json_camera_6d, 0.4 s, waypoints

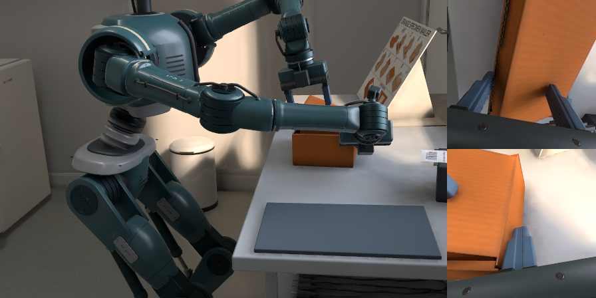R 320 -14 1375, 11 21 97, 99 -2 -11, 0. L 214 -85 1419, 24 94 24, 93 -16 -32, 74. Base. Camera 1296, -5 -95 -30
{"right": {"position": [0.320, -0.014, 1.375], "rotation": [0.006, -0.978, 0.207, 0.994, -0.017, -0.111], "gripper": 0.000}, "left": {"position": [0.214, -0.085, 1.419], "rotation": [0.259, -0.305, 0.917, 0.935, -0.161, -0.317], "gripper": 0.074}, "base": [0.000, 0.000, 0.000]}

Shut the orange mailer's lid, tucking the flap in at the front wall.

{"right": {"position": [0.320, -0.014, 1.375], "rotation": [0.007, -0.979, 0.205, 0.994, -0.016, -0.113], "gripper": 0.000}, "left": {"position": [0.202, -0.075, 1.425], "rotation": [0.256, -0.302, 0.918, 0.965, 0.032, -0.258], "gripper": 0.090}, "base": [0.000, 0.000, 0.001]}
